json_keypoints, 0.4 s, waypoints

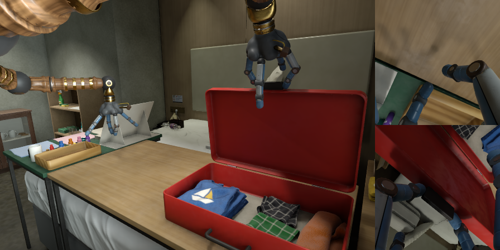R 791 -469 440, 45 1 -89, -2 100 0, 64, tips 0 -42 178, 116 0 177, 0 42 178, -117 0 177. L 744 436 159, -1 0 -100, -23 -97 0, 31, tips 0 25 179, 146 0 158, 0 -25 179, -146 0 158. Base. Camera -13 -768 502, 74 63 -23, 64 -77 -4
{"right": {"points": [736.5, -470.0, 547.5, 791.6, -511.1, 440.5, 789.7, -427.1, 440.2], "thumb": [0.0, -41.9, 178.3], "index": [116.2, 0.1, 177.2], "middle": [-0.4, 41.7, 177.9], "ring": [-116.9, 0.4, 176.9]}, "left": {"points": [744.6, 436.0, 279.1, 738.0, 411.3, 159.2, 749.8, 460.6, 159.1], "thumb": [0.0, 25.1, 179.0], "index": [146.1, -0.1, 157.6], "middle": [-0.2, -25.2, 179.1], "ring": [-145.8, 0.0, 157.7]}, "base": [0.0, 0.0, 0.000]}

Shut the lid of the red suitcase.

{"right": {"points": [708.0, -470.5, 545.2, 760.9, -503.4, 437.0, 759.3, -434.3, 437.3], "thumb": [0.0, -26.7, 172.3], "index": [116.1, 0.1, 177.3], "middle": [-0.2, 21.0, 170.0], "ring": [-116.8, 0.3, 177.0]}, "left": {"points": [744.6, 436.1, 279.1, 738.1, 411.3, 159.2, 749.9, 460.5, 159.0], "thumb": [0.0, 25.3, 178.9], "index": [145.9, -0.1, 157.9], "middle": [0.0, -25.7, 178.6], "ring": [-145.2, 0.0, 157.8]}, "base": [-0.2, 0.0, 0.000]}
